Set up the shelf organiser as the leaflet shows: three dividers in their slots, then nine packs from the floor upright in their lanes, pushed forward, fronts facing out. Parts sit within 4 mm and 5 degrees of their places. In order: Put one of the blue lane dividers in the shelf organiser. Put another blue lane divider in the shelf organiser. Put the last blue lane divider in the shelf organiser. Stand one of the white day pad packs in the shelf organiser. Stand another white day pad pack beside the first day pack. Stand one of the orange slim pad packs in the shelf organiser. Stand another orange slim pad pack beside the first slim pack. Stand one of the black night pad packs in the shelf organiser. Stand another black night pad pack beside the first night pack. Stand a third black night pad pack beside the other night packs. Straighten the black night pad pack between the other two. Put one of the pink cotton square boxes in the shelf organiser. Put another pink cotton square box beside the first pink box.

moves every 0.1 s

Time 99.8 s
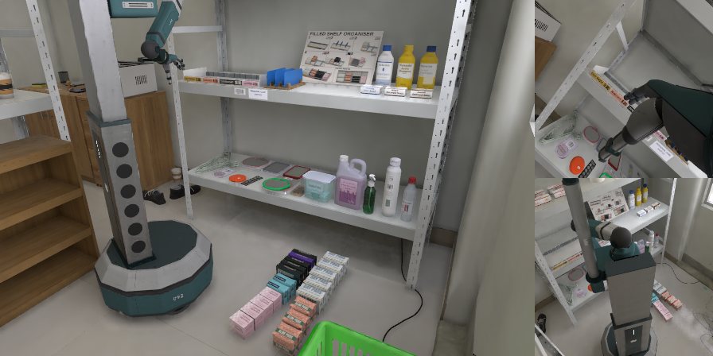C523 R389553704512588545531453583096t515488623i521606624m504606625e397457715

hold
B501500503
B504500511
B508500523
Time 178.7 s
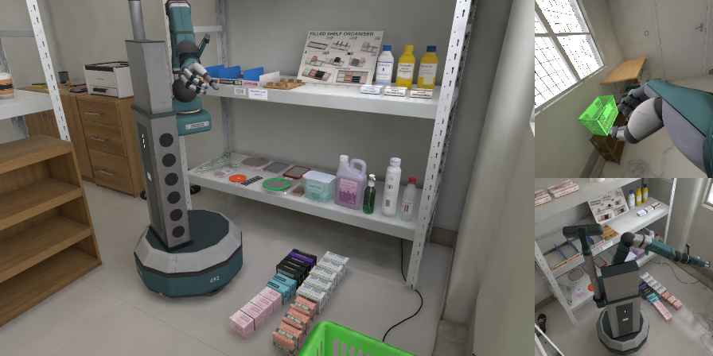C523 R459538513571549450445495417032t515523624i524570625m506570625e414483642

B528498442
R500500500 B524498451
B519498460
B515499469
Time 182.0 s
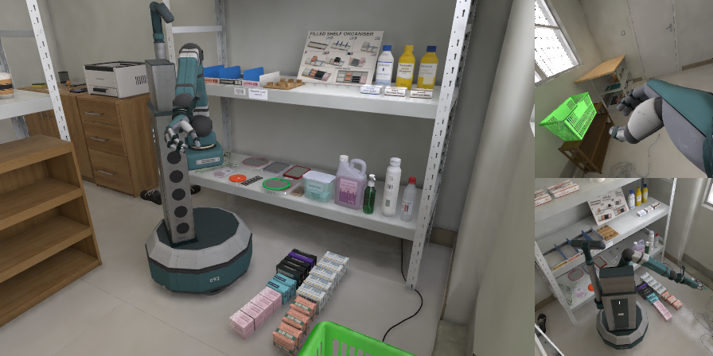C523 R444581510562548438432495427032t515523624i524570625m506570625e423526646

hold
Rt500497501i500506501m500502501
Rt500481502i500523499m500514501
Rt499461496i499539493m499535496
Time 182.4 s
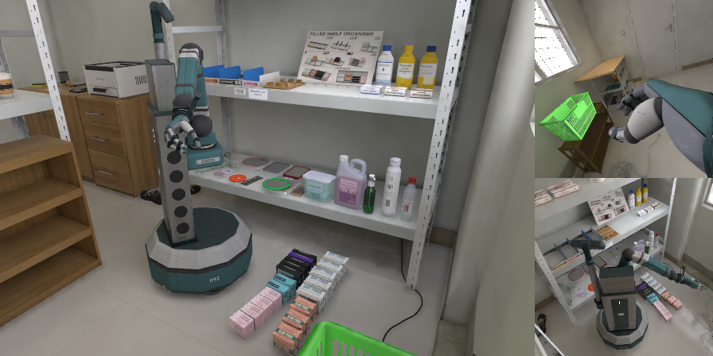C523 R444581510562548438432496427042t515518625i524577626m506574626e423526645

Rt500451486i498550483m498550487
Rt500460483i497536484m498545483
Rt499476485i498523487
Rt500490492m499513492
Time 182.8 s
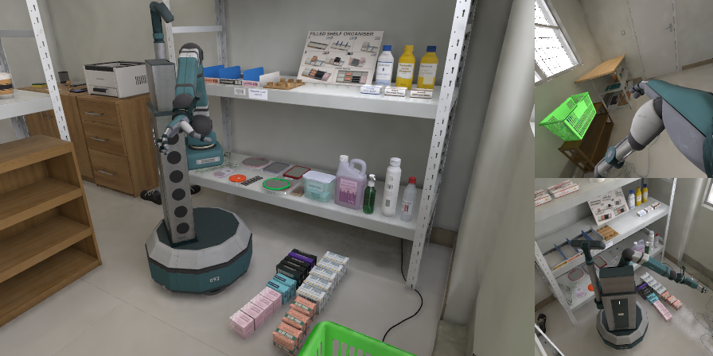C523 R444581510562548438432496427096t515468611i521626610m505626611e423526645

Rt500495495
Rt501500500i500498502m500499502
R503504503500499500500t500504503i500498502m500499501
R507509508t500501501
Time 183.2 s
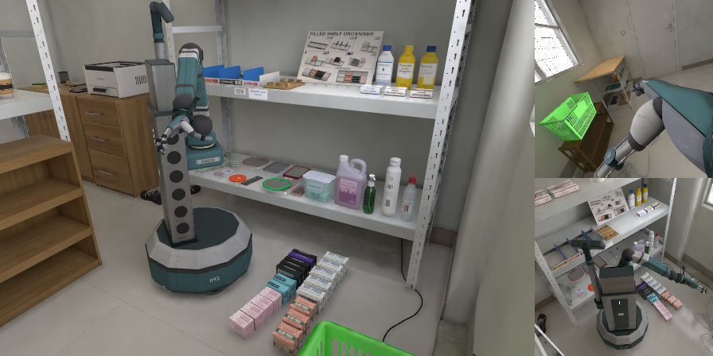C523 R445582510562549439432496427096t515466608i521628609m504629610e423526646

R514519516500497501500t500501501i500499501m500499501
R522530524501495502500
R528539530501493503500
R531543534501491505500
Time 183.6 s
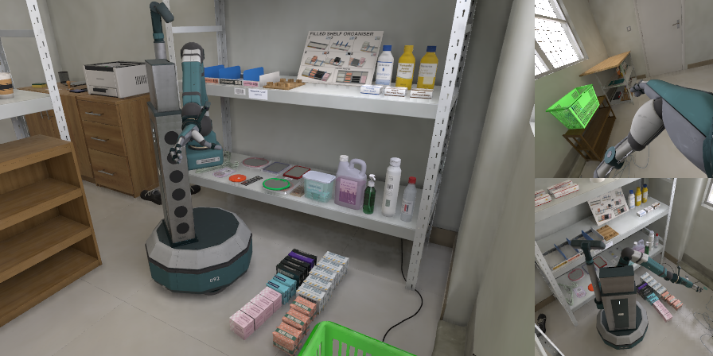C523 R453593520565551443437494423096t515467609i521627610m504628611e424525647

R534545535502490506500
R535545536503489507500
R535546536502488509500
R535546536502487510500
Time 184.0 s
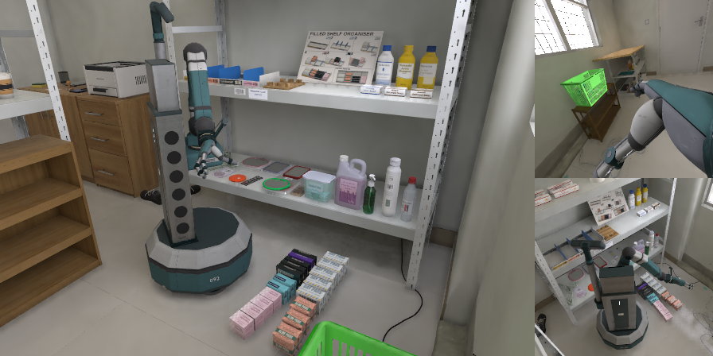C523 R466613536567559455451490414096t515467610i521627610m504628611e427526646

R535545535502486511500
R536545535502485512500
R536545535502484512500
R536545535502484513500
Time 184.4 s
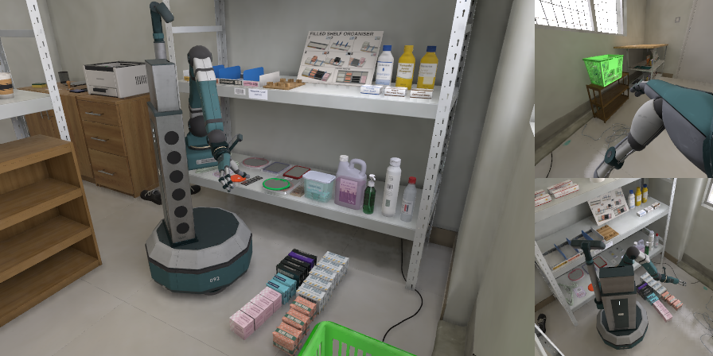C523 R480633551563571470472485405096t515467610i521627610m504628611e433529640

R536546535501483513500
R537546534500482513500
R536546534498481513500
R536547534497480513500
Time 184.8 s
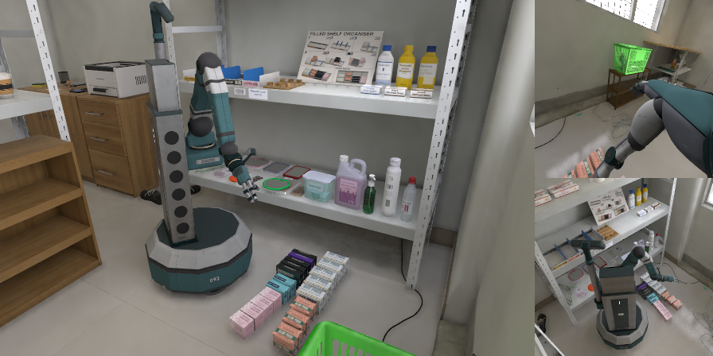C523 R494653566554583485501482402096t515467610i521627610m504628611e444535631

R536548533495480512500
R537549533494480510500
R537550531493480509500
R536551530492481509500
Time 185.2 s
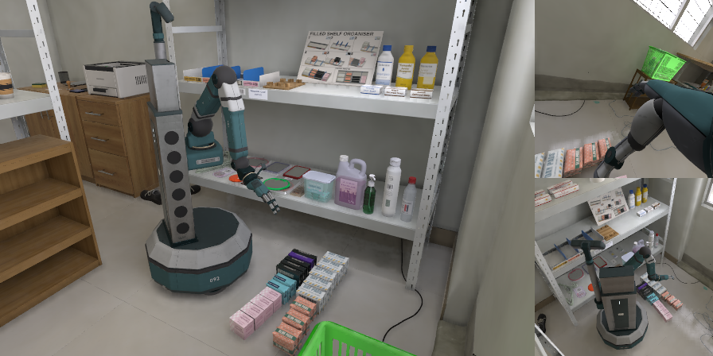C523 R508674580542590491533476409096t515467610i521627610m504628611e461549623

R536552527492481508500
R536554525493482508500
R535555521494483509500
R534556516495484510500
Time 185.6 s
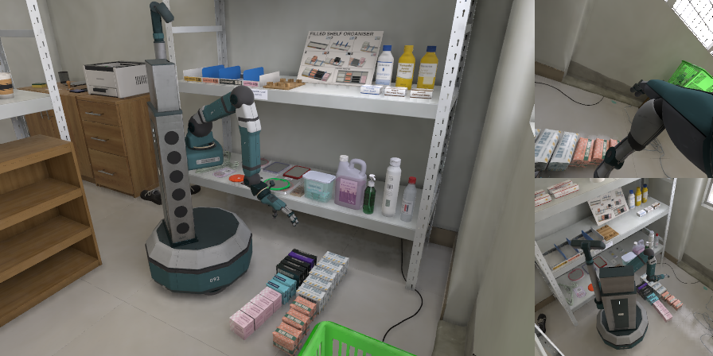C523 R522697590532594491559473424096t515467610i521627610m504628611e478568620

R534558511497486511500
R533558505499488511500
R532559499500489512500
R531560495501491512500
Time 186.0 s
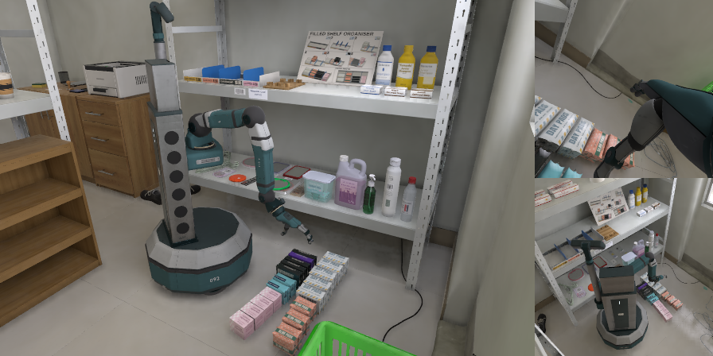C523 R535723593517598494576483437096t515467610i521627610m504628611e488590621

R530560490502493511500
R529559487502494510500
R526556486502496507500
R523552486501497505500
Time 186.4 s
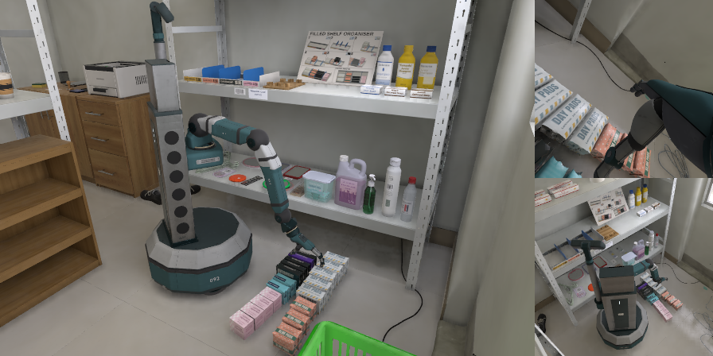C523 R546748589502600498583497445096t515467609i521627610m504628611e491615622

R517540488500498503500
R512526491500499501500
R507513494
hold
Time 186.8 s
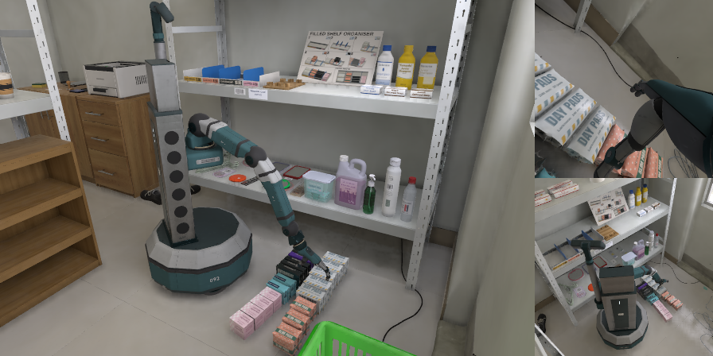C523 R552761585498600498584500446096t515467609i521627610m504628611e488633624

hold
hold
hold
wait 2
R500502500
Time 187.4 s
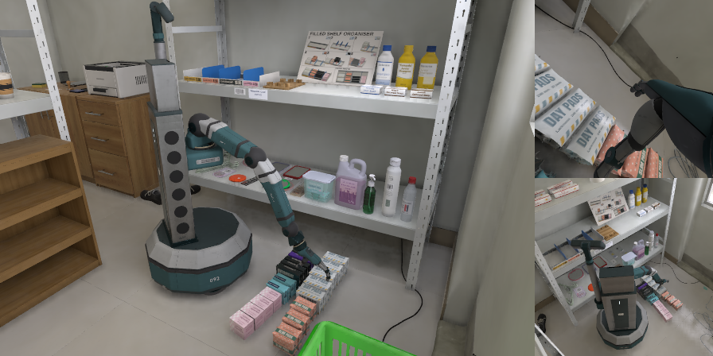C523 R552761585499600498584500446096t515467610i521627610m504628611e488633624

R500508500e500508500
R500515500e500515500
R499522500e499522500
R500526500e498527501
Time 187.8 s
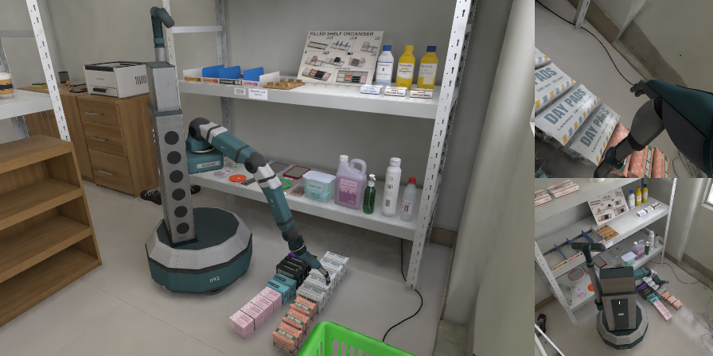C523 R552769585499600498584500446096t515467609i521627610m504628611e488640624

R500526500e499527501
R500521500e500522500
R500518500e500518500
R500518500e500519500
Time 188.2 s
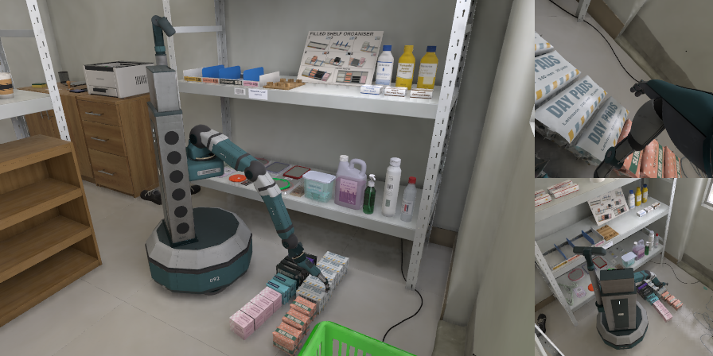C523 R552778585499600498584500446096t515467610i521627610m504628611e487650625

R500518500e500518500
R500518500e500518500
R500519500e500519500
R500519500e500519500
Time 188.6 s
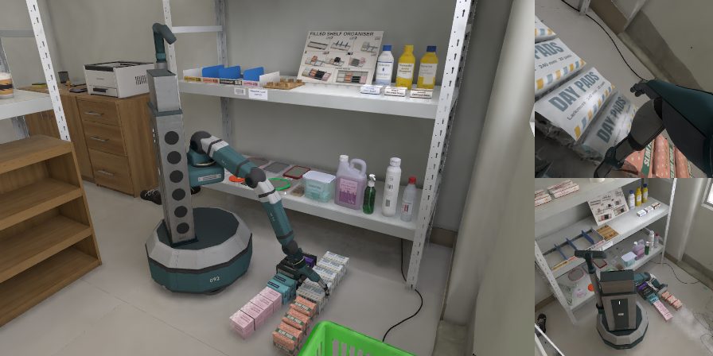C523 R552786585499600498584500446096t515467610i521627610m504628611e487658625

R500518500e500518500
R500517500e500517499
R500516500e501515499
R500512500e503510498
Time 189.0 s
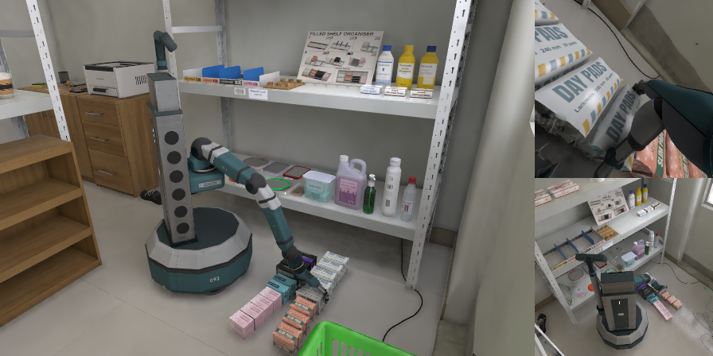C523 R552793585499600498584500446096t515466609i521627610m504628611e487665624

hold
Rt500501500
R500500500500500500500
hold
R500502500t500502501
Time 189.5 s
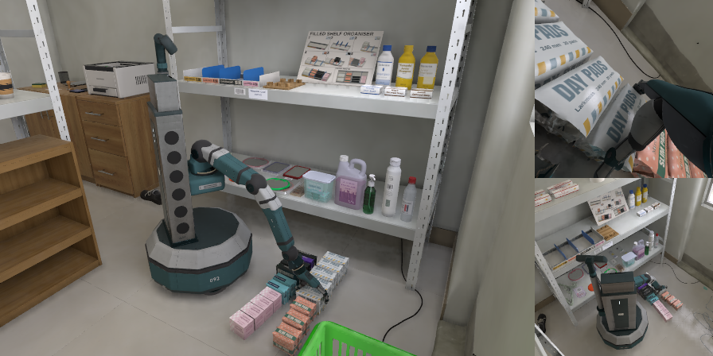C523 R552794585499600498584500446096t515465608i521627610m504628611e488666624

hold
Rt500502502
Rt500502502
Rt500503502
hold
Rt500507506i500488509m500489509
Rt500512509i500487510m500487510
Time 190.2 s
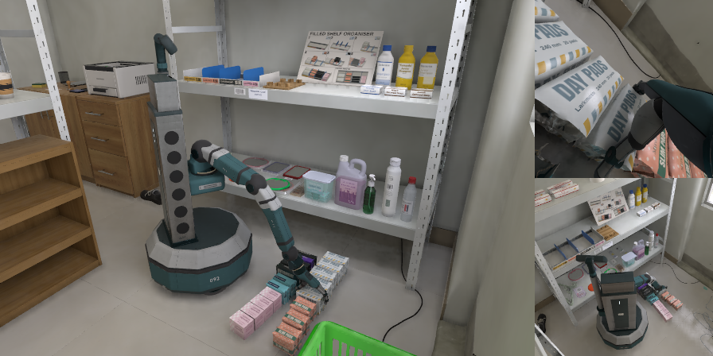C523 R552794585499600498584500446096t515469611i521623614m504623615e488666624

Ri500486509m500487509
Rt500509506i500485509m500486508
Rt500507504i500492504m500494503
Rt500499501i500494504m500494503
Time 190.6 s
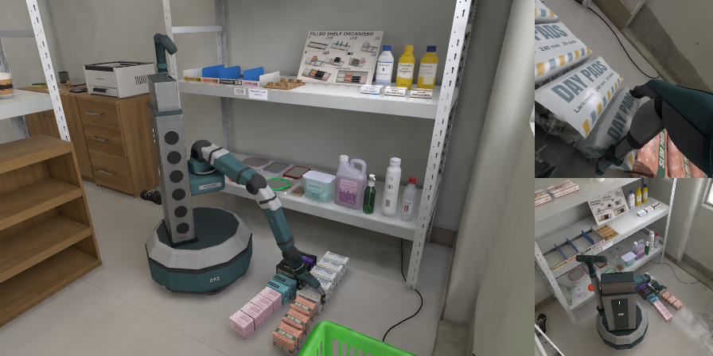C523 R552793585499600498584500446096t515476617i521611622m504611623e488666624

Rt500496497
Rt500502500i500492504m500494502
Rt500512504i500482505m500486502
Rt500517507i500482505
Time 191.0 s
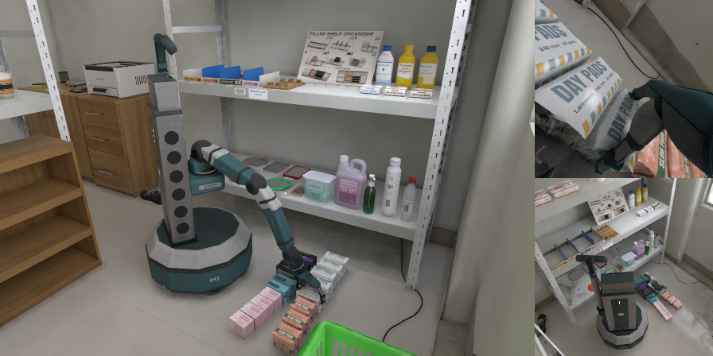C523 R552793585499600498584499446096t515477617i521603625m505604625e488666624

Rt500515505i500486503
Rt500512504
hold
Ri500495500
Rt499506501i500494500m499496500
Ri500494500
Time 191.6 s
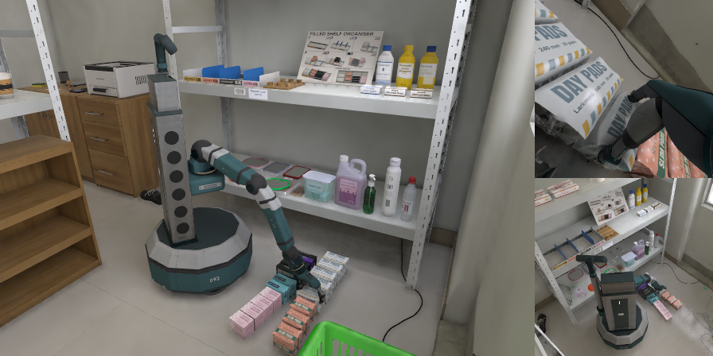C523 R552793585499600498584499446096t516486621i520596627m504600625e488666624

Rt499506501i501495500
R498499500i501495500e499498500
R498492500i501496500e499492500
R499485501i500496500e499485500
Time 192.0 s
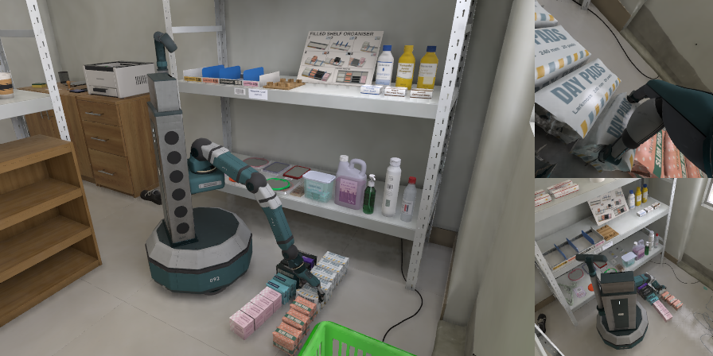C523 R552791585499600498584500446095t516487621i521594627m504599625e488664624

R500478500e500478500
R500472499e502471499
R500474499e501473499
R500477500m500497500e501476500
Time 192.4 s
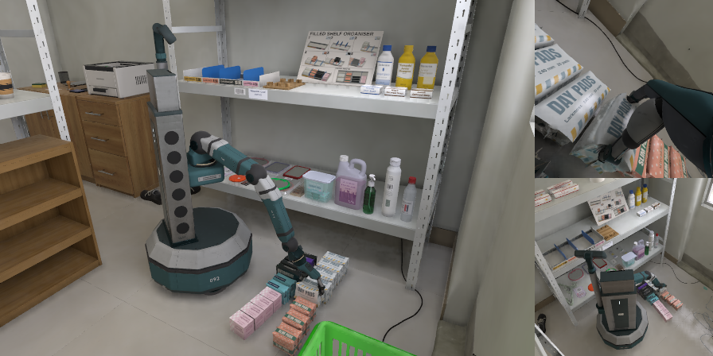C523 R552780585499600498584500446095t515487621i520594627m504599625e488653624

R500480500e500480500
R500480500e500480500
R500480500e500480500
R500480500e500481500
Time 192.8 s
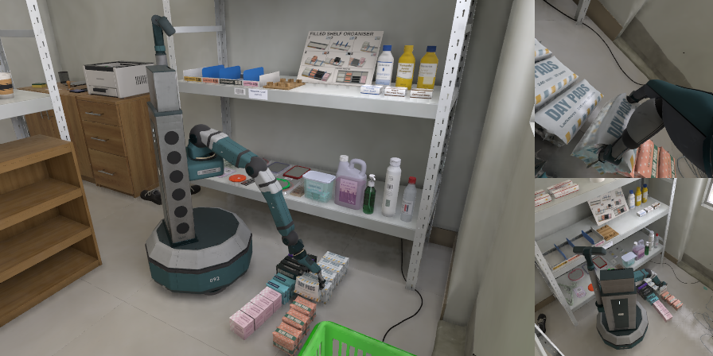C523 R552772585499600498584500446094t515487621i520594627m504599625e489644624

R500479500i500497499e500479500
R500480500e500480500
R500481500e500481500
R500483500t500506502i500495500m500495500e499484500
